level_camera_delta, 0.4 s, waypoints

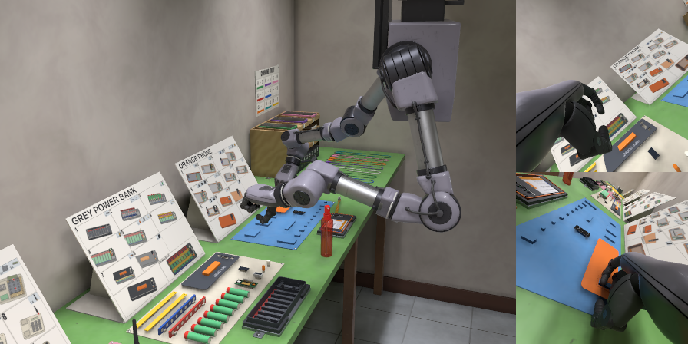R 111 754 2061, 0 100 0, -53 0 -85, 16, tips 15 25 108, 23 67 109, 5 44 74, -11 40 66, -27 37 60. L -26 555 1387, -39 87 31, 68 50 -53, 10, tips 16 -29 108, 22 -64 110, 5 -43 74, -11 -40 66, -27 -37 59. Base. Camera 758, -1 30 96, 100 2 0

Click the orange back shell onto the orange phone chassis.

R500501500500500500492t500504500i500493500m500500500r500500500l499500500 L500500500500500500501t500501500i500500500m500500500r500500500l500499500
